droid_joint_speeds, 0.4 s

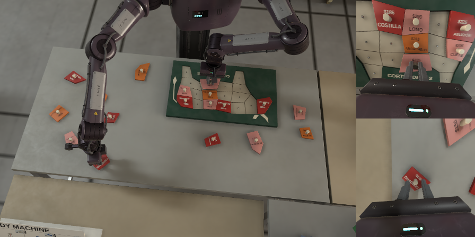R joints 88 45 -125 40 -63 26 4, 557 -525 37, 0 0 -100, -100 4 0, 30. L joints 92 9 -115 123 -68 -12 6, 264 12 52, 0 0 -100, -27 -96 0, 12. Torso joints 741. Base. Camera 1060 -284 1345, -44 8 -90, 16 99 1

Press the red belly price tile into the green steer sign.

[-0.10, -0.07, -0.01, -0.12, 0.05, 0.06, 0.00, 1.00, -0.03, -0.01, -0.03, -0.03, 0.02, -0.03, -0.02, 1.00, 0.000, 0.000, 0.000, 0.000]
